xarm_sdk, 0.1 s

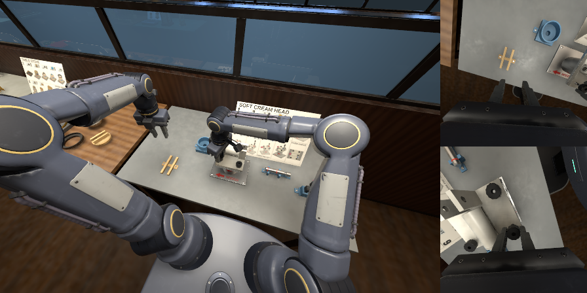R 393 127 190, 0 0 -100, -94 33 0, 26. L 373 382 282, 0 0 -100, 23 -97 0, 36. Base. Camera 44 23 743, 58 17 -79, 28 -96 0
right.set_servo_cartesian([393.1, 126.8, 190.3, 179.9, -0.2, -109.5])
right.set_gripper_position(204)
left.set_servo_cartesian([373.3, 381.9, 282.4, -179.9, -0.1, 13.2])
left.set_gripper_position(279)
base.move(0.0, 0.0, 0.0)

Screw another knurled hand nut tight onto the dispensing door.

right.set_servo_cartesian([394.5, 126.8, 176.5, 179.9, -0.2, -109.5])
right.set_gripper_position(118)
left.set_servo_cartesian([373.4, 381.9, 282.4, -179.9, -0.1, 13.2])
base.move(0.1, 0.2, 0.0)
